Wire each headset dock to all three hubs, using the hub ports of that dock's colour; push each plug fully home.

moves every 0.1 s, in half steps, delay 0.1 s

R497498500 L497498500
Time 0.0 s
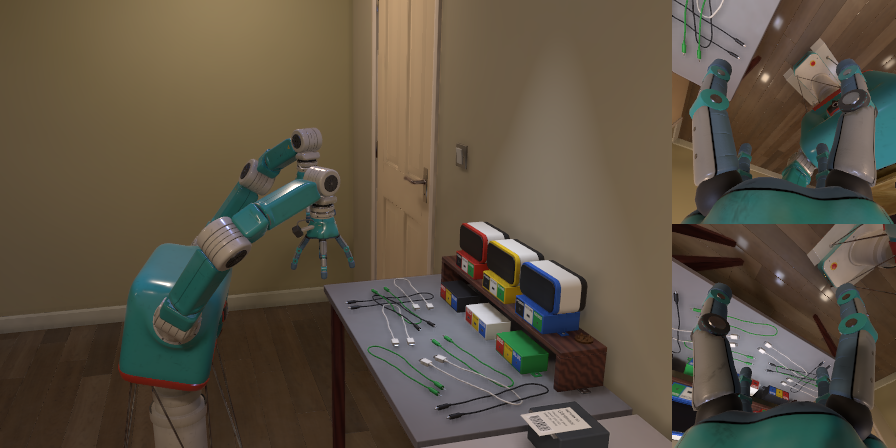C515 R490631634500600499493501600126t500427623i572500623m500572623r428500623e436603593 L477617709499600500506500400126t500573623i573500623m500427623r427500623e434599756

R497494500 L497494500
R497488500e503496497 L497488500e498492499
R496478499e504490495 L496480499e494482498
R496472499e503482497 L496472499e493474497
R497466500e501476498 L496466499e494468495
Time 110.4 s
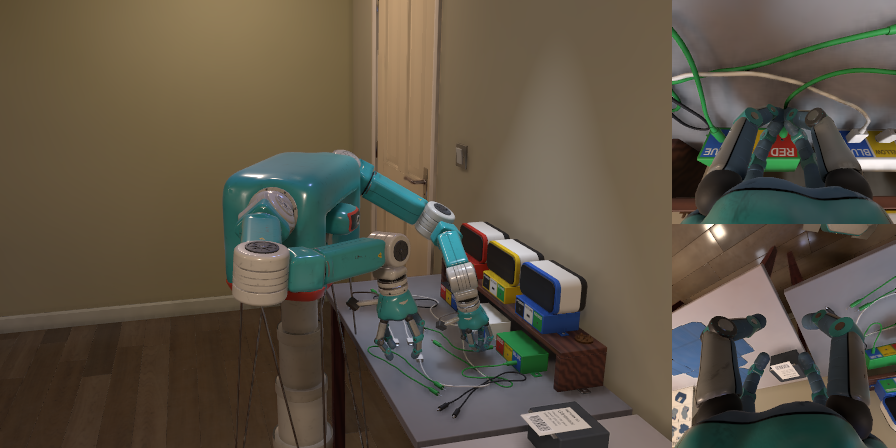C515 R533647552516599498581488558055t500466623i534500623m500534623r466500623e468589508 L593693645527596508415519550002t500506622i506500621m500490622r491500622e570624711

L509500502
L507500503
L506500502
L506498502
L509494502
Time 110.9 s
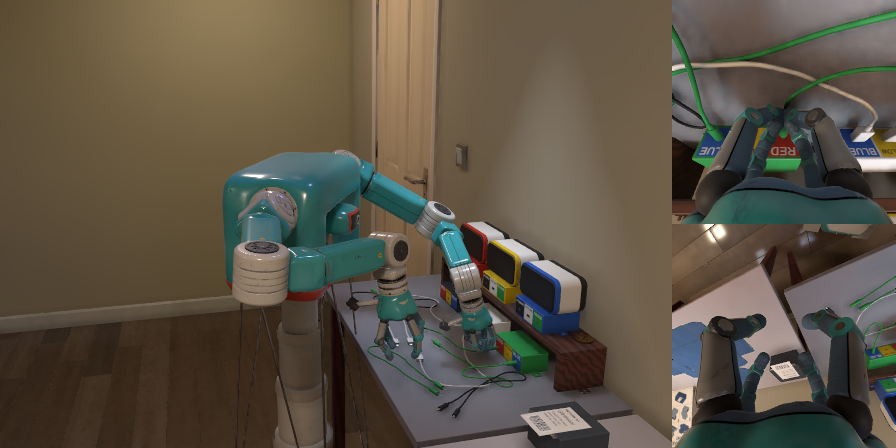C515 R533647552516599498581488558055t500466623i534500623m500534623r466500623e468589508 L595694646527596508415519550002t500506622i506500621m500490622r491500622e570624711

L510492503
L509494502
Lm500506497
hold
L503496503t500495497i494500497m500507496r509500495
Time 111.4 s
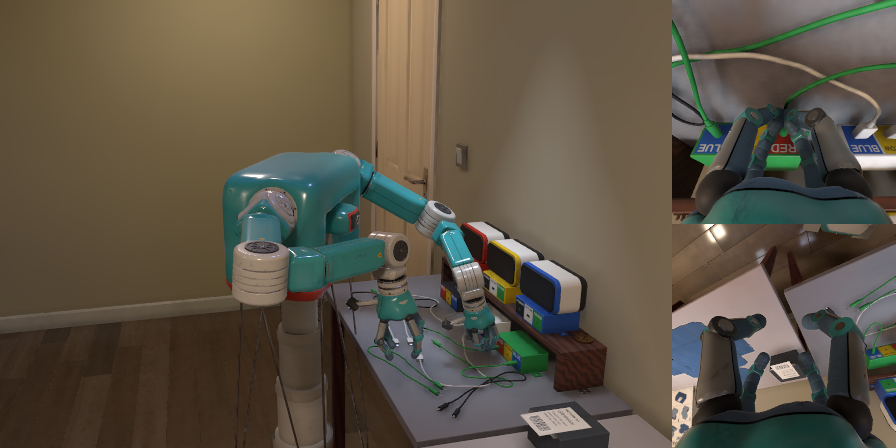C515 R533647552516599498581488558055t500466623i534500623m500534623r466500623e468589508 L596693646526596508415519550002t500506622i506500621m500490622r491500623e570623711

Lt500496498i496500498m500506497r507500496
hold
hold
hold
hold
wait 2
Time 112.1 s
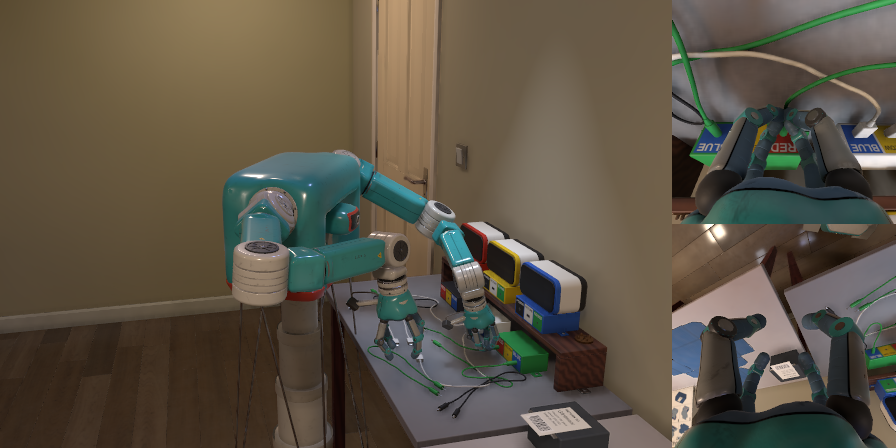C515 R533647552516599498581488558055t500466623i534500623m500534623r466500623e468589508 L596693646526596508415519550002t500506622i506500621m500490622r491500623e570623711

hold
hold
hold
Lt500497498i497500498m500505497r506500496
Lt500504499i504500500m500499499r500500498
Lt500511501i511500502m500493501r493500500
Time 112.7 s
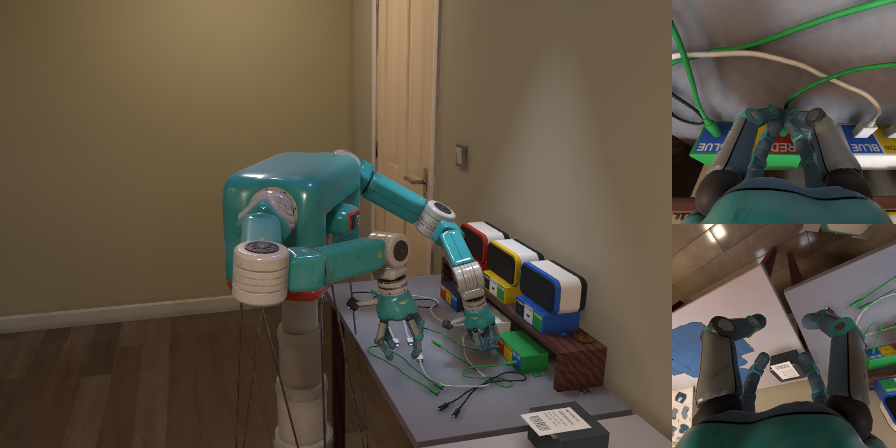C515 R533647552516599498581488558055t500466623i534500623m500534623r466500623e468589508 L597693646526596508415519550003t500506622i506500621m500490622r490500622e570623711

L500498500t500513501i513500502m500491501r491500501
Lt500514503i514500504m500490503r490500502
Lt500516504i508500502m500488503r489500503
Lt500517505i503500501m500488504r488500504
Lt500519506m500488504r487500504
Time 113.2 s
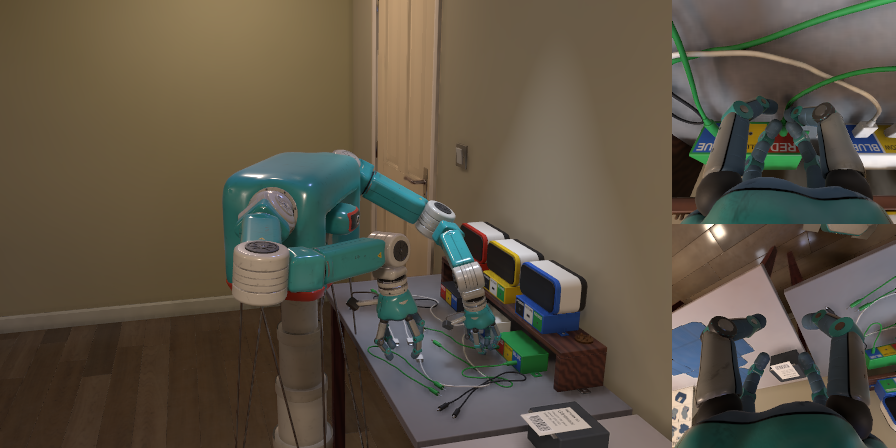C515 R533647552516599498581488558055t500466623i534500623m500534623r466500623e468589508 L597693646527596508415519549013t500510619i520500623m500483622r487500620e570623711

Lt500516505m500498501
Lt500513504i499500500m500503500r501500500
Lm500504499
Lt500512503m500503499r505500499
hold
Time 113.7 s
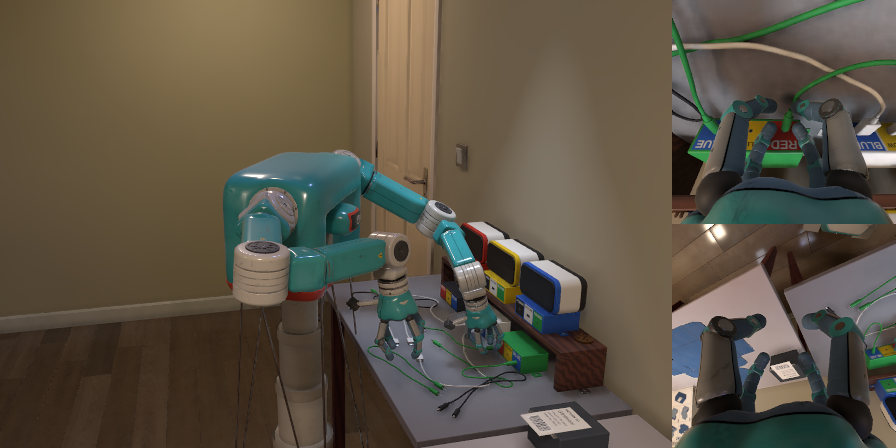C515 R533647552516599498581488558055t500466623i534500623m500534623r466500623e468589508 L598693646527596508416520550026t500519622i519500623m500480624r479500624e570623711

hold
L489500501498504506500t500500502i494500500m500506500r505500500
L490502502497506513500t500497501r505500500
L493500502497506516500t500499500i494500500m500506500r505500500
L502498504496502515500t500500499i494500499m500506499r506500499
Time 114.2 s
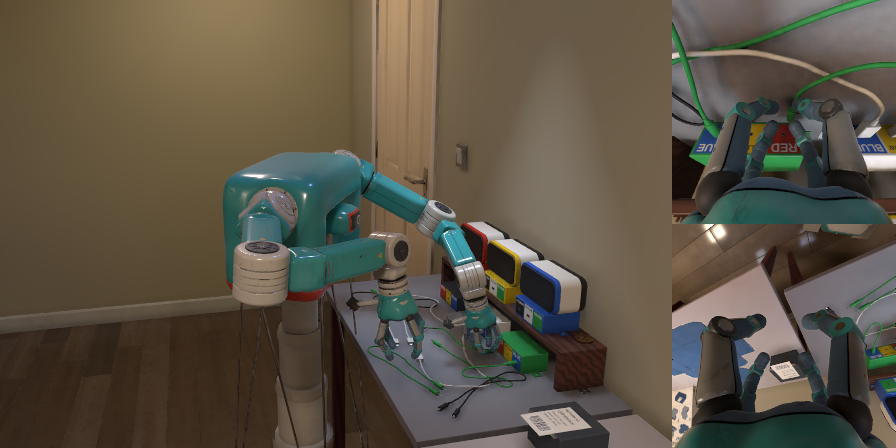C515 R533647552516599498581488558055t500466623i534500623m500534623r466500623e468589508 L597694646522597506416516552022t500520624i515500624m500485624r484500623e570623712

L503496503496500515500i494500500m500506500r506500500
L503496503496500515500i494500500m500506500r505500500
L503496500497500513500i494500500m500505500r505500500
L500496500498500512500i494500499m500506499r499500499
L500498500498500506500i492500502m500507500r499500500e504494498
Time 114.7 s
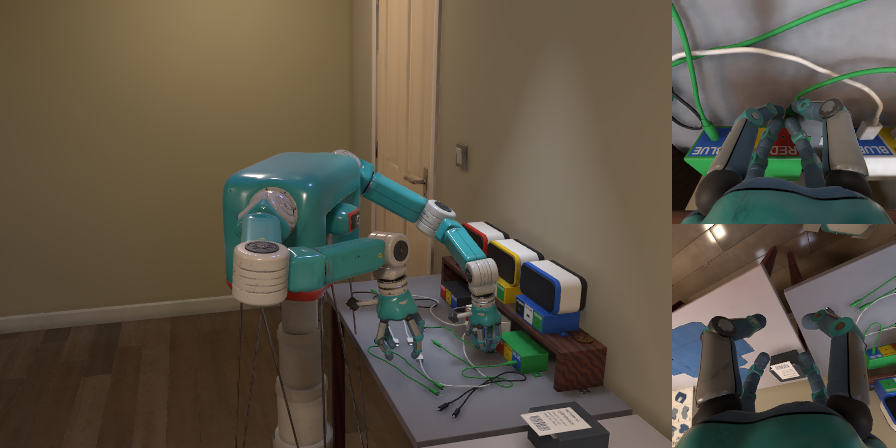C515 R533647552516599498581488558055t500466623i534500623m500534623r466500623e468589508 L598693647509600502415507552017t500521623i508500624m500491624r490500623e570623712

Li492500501m500508501
L507498503500500497500i491500499m500509500
L515496504502500494500t500493498i484500492m500516493r509500496
L516496505t500493497i483500491m500513490
L515498504i483500492m500513491r508500496
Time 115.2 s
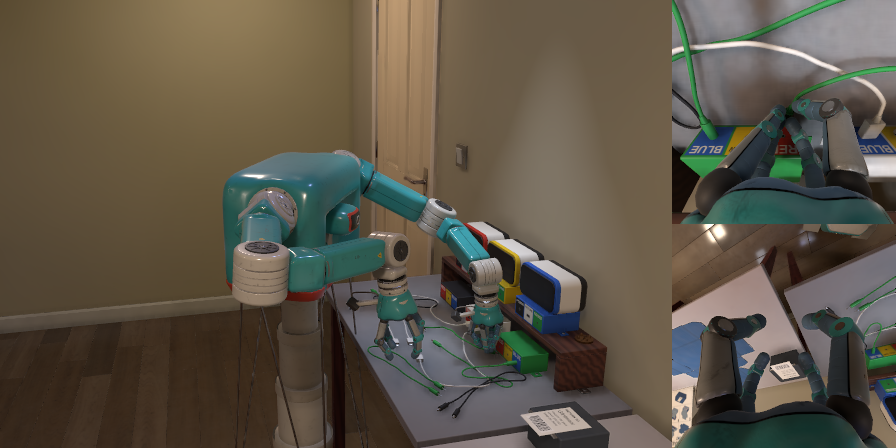C515 R533647552516599498581488558055t500466623i534500623m500534623r466500623e468589508 L600693647510599503415507552010t500518623i506500628m500495627r492500622e571621712

L510498503t500496498i482500491m500515491r507500496
L507496501t500497499i481500491m500517492r507500496
Lt500497499i480500489m500519490r508500495
L506498502t500497499i483500486m500518487r509500494
L499498502t500497499i482500485m500520486r511500494
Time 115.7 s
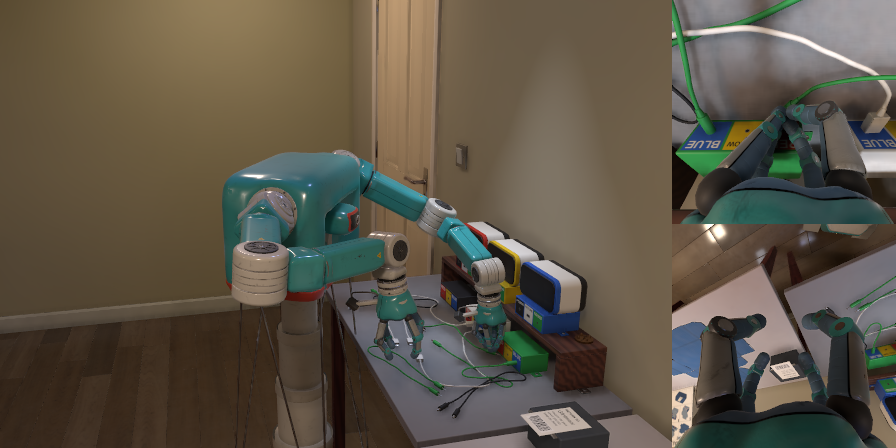C515 R533647552517599498581488558055t500466623i534500623m500534623r466500623e468589508 L601693647510599503415507552005t500512620i504500627m500494627r494500621e571621711

L493498499t500496499i481500484m500521485r512500493
Lt500496498i480500484m500522485r513500492
L493498499t500496498i479500484m500522484r514500491
Lt500502501i488500492m500513491r506500497
Lt500503504i500500499m500502498r500500502
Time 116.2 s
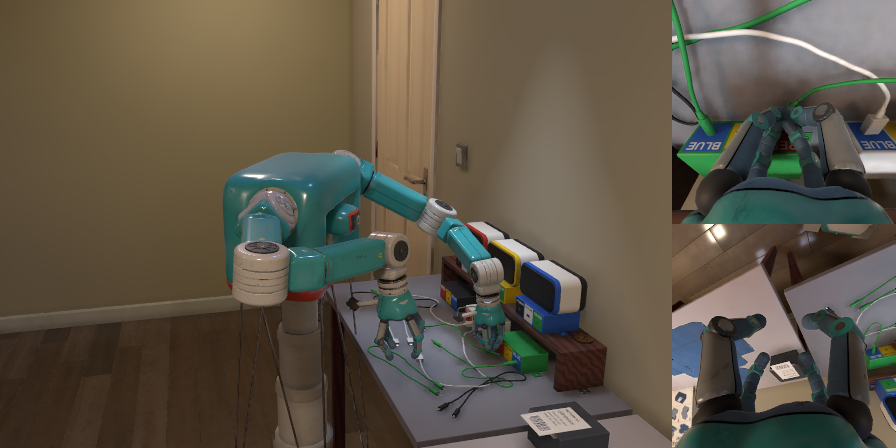C515 R533647552516599498581488558055t500466623i534500623m500534623r466500623e468589508 L600694647510599503415507552002t500509619i504500624m500494625r495500621e571622712

hold
Lt500500503
Lt500497501m500504498r503500500
L492496506500506500500t500496500i503500499m500498498r497500500
L480496518499520502500
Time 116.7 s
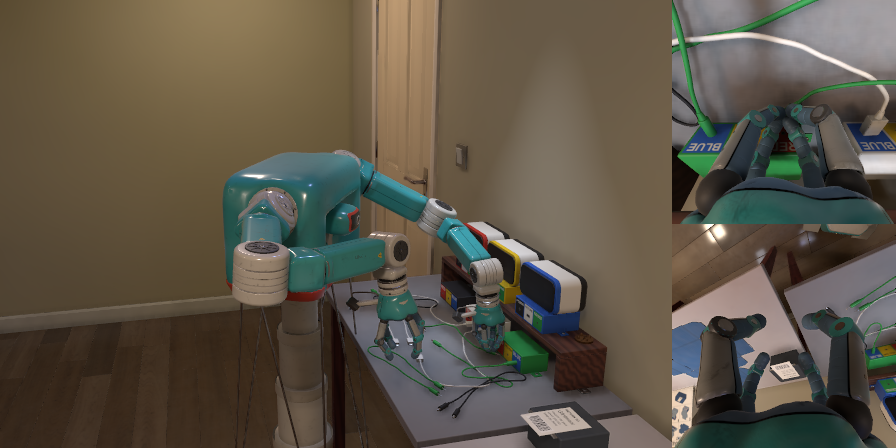C515 R533647552516599498581488558055t500466623i534500623m500534623r466500623e468589508 L599693648510599502416507553006t500510624i507500624m500491625r494500623e571622713

L475502521499526504500m500499498
L482512516499524504500m500500499
L491518508500518503500m500501500
L497514503
L493512502r501500500
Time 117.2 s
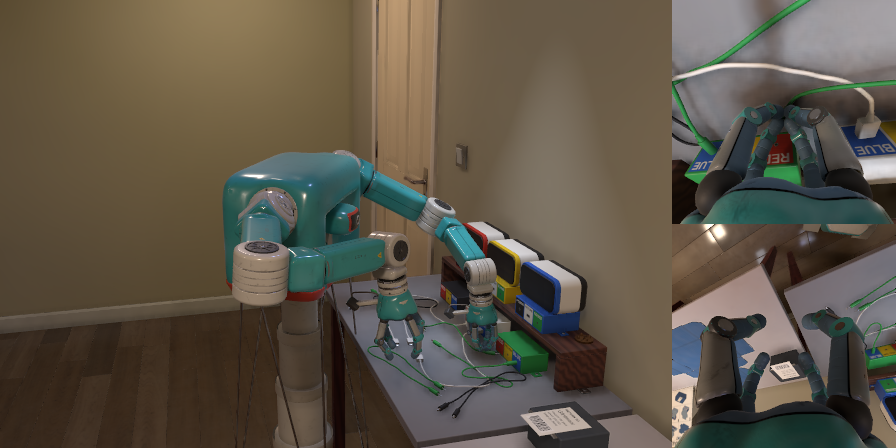C515 R533647552516599498581488558055t500466623i534500623m500534623r466500623e468589508 L596695650508600500426506567003t500509623i510500623m500493621r491500623e571623717

L487508497500500500500i499500500r501500500
L478504492m500497503
L470502489
L468502489
L470502489t500502501i498500499m500496502
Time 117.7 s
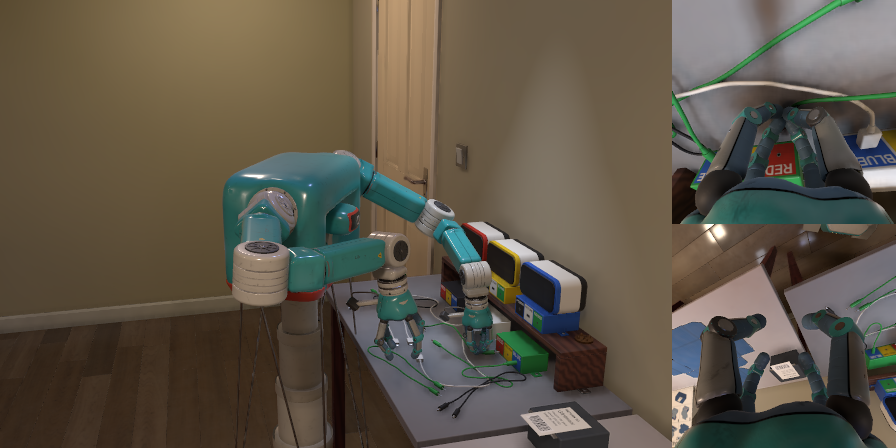C515 R533647552516599498581488558055t500466623i534500623m500534623r466500623e468589508 L591697649508600500427506568001t500507622i510500624m500493623r490500624e570624717

L478496492m500499500
L487490497t500503502
L496480499
L500470497m500501499
L500472497
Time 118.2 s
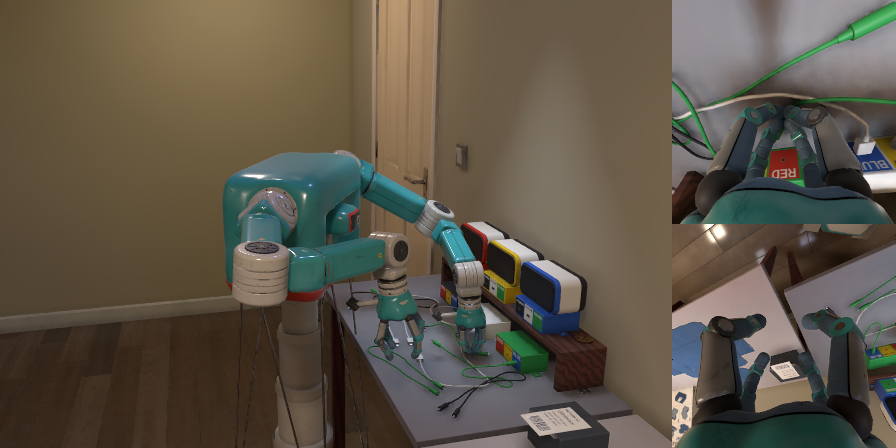C515 R533647552516599498581488558055t500466623i534500623m500534623r466500623e468589508 L588694648508600500427506568005t500509624i509500623m500491624r491500624e571623717

Lt500499500
hold
Lt500499499
hold
L503494500501504498500t500508500i507500500m500492500r493500500
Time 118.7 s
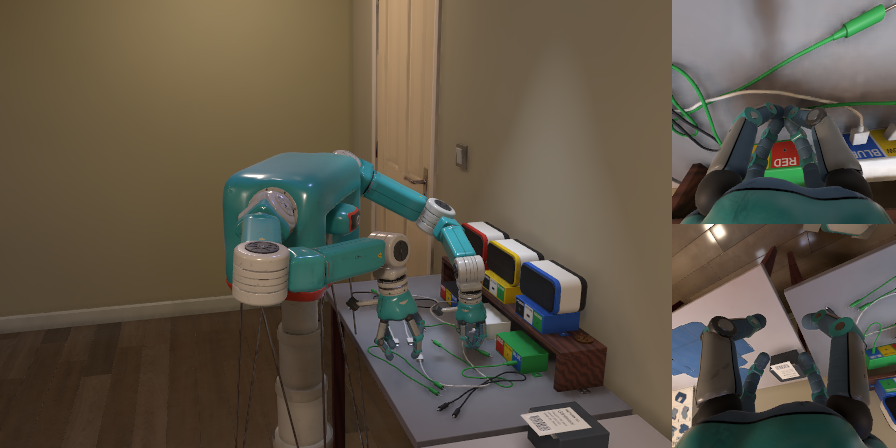C515 R533647552516599498581488558055t500466623i534500623m500534623r466500623e468589508 L588692648508600500426506568004t500509623i509500623m500491623r491500624e571623717

L510486498500514497500t500516500i516500500m500484500r484500500
L514480496500520497500t500521500i521500500m500479500r479500500
L514478496501520496500
L510484498501514496500
L504490498
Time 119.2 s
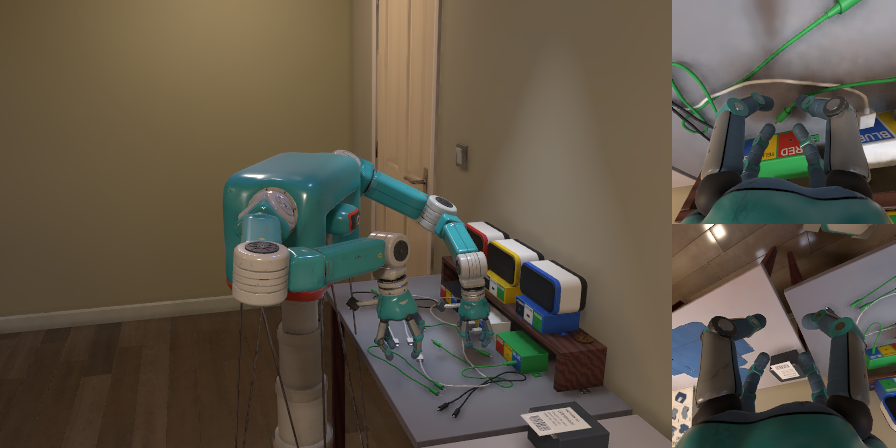C515 R533647552516599498581488558055t500466623i534500623m500534623r466500623e468589508 L591688647511599500437507577044t500529623i528500623m500472623r472500623e573619717

hold
hold
L497498500
hold
hold
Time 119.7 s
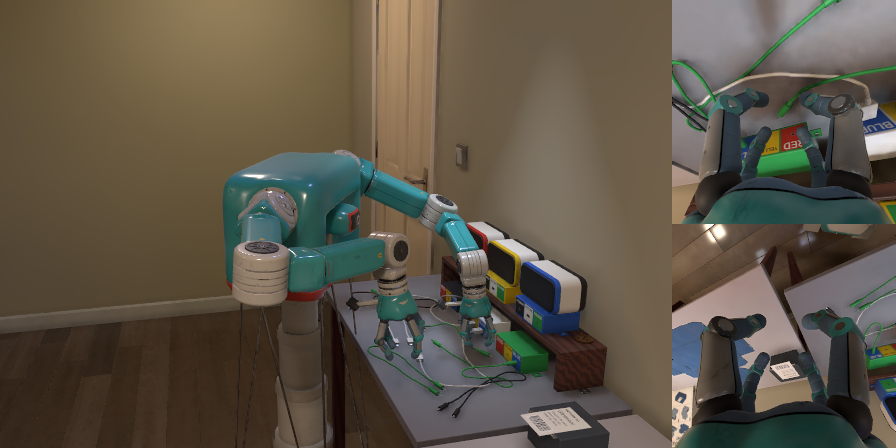C515 R533647552516599498581488558055t500466623i534500623m500534623r466500623e468589508 L591688647511599499438508578048t500531623i531500623m500469623r469500623e573619717

L497498500
hold
hold
hold
L505506504505516507500t500491500i492500500m500508500r509500500
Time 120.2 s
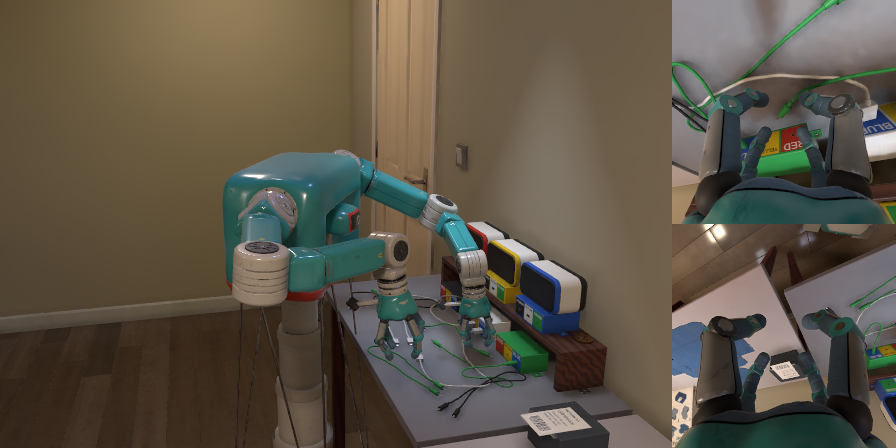C515 R533647552516599498581488558055t500466623i534500623m500534623r466500623e468589508 L591688647511599499437508578048t500531623i531500623m500469623r469500623e573619717

L511512506511530514500t500495499i495500499m500505499r506500499
L507508503510528513500t500484494i478500491m500522491r523500491
L500504500506520508500t500495500i495500500m500505500r506500500
L496510499505510504500
L499516502t500501503i503500504m500497504r496500504e498502490
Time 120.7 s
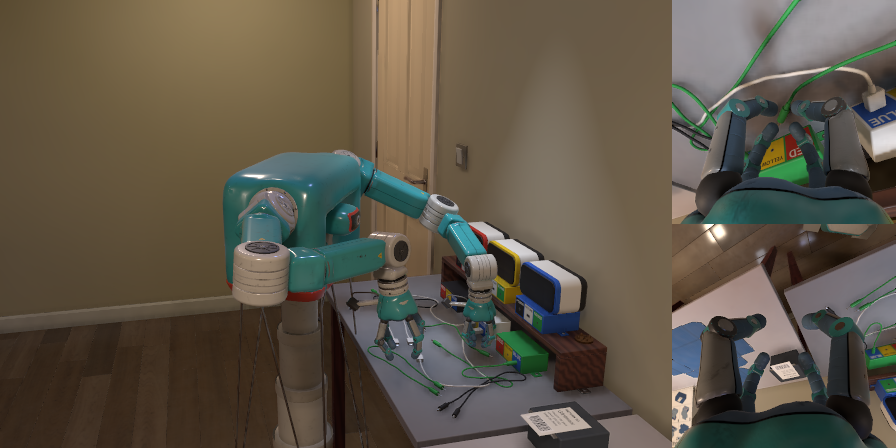C515 R533647552516599498581488558055t500466623i534500623m500534623r466500623e468589508 L592691647503600505454497589023t500519621i517500620m500483620r484500621e572619712

L500518503t500490496i486500494m500514494r515500493
L504516501t500499500i499500500m500501500r500500501
L506514502i502500501m500498501r497500501
L506510502
L502506501
